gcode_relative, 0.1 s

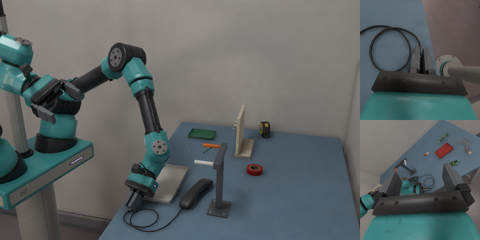R 509 -247 1225, 95 4 -31, -8 -93 -36, 94. L 604 -102 843, -7 -79 -61, -100 9 0, 6. Camera 1278 -979 1603, -45 81 -39, 88 48 -1

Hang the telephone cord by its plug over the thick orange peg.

T2 G91 G1 X0.2 Y0.0 Z14.0 A0.0 B0.3 C-0.2 S0.3
